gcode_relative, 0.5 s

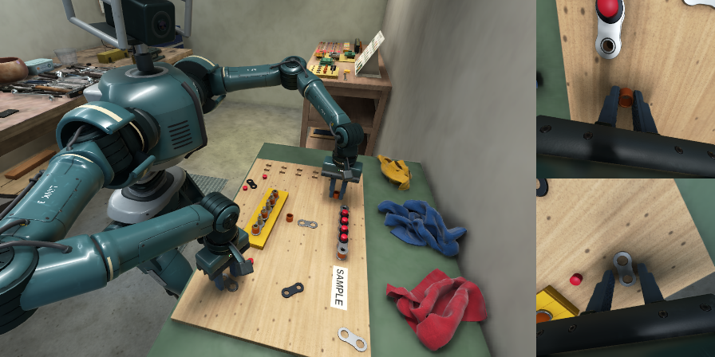R 315 -272 887, -1 0 -100, -43 -90 0, 35. L 546 92 895, -1 0 -100, -99 10 1, 20. Base. Camera 492 -609 1444, -19 78 -59, 97 24 1

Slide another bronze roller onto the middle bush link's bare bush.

T2 G91 G1 X-90.0 Y-51.6 Z37.5 A0.0 B0.0 C0.0 S0.0
